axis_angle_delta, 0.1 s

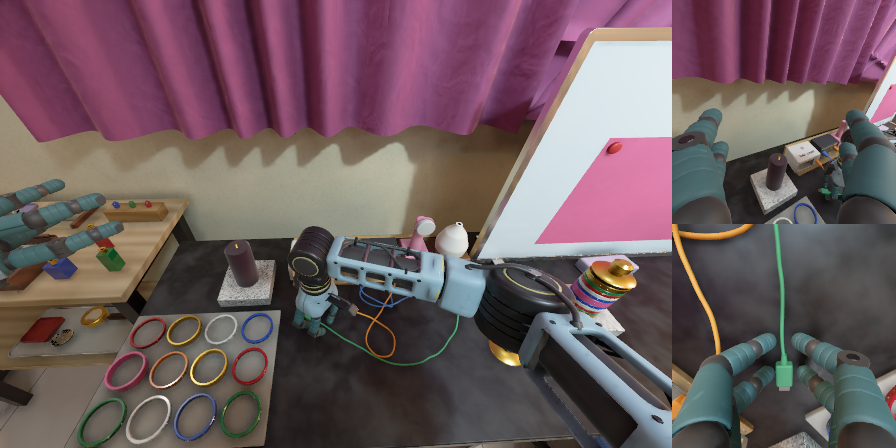R 429 53 15, -1 -1 -100, -85 52 1, 13, tips 19 -15 131, 19 15 131, -19 21 131, -19 -18 131. L 384 341 360, 88 -48 -7, -46 -87 16, 112, tips 19 66 131, 19 -66 131, -19 -66 131, -19 66 131. Base. Camera 135 5 558, 75 3 -66, 4 -100 0

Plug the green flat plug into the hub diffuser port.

right position: 0.1 -0.1 -0.2; rotation: -0.94 -0.13 -0.33 0.5; gripper: 0.5; thumb: 0.0 0.5 0.0; index: 0.0 -0.5 0.0; middle: 0.0 -0.6 0.0; ring: 0.0 0.4 0.0
left position: 0.1 0.0 0.0
base: 0.0 0.0 0.0
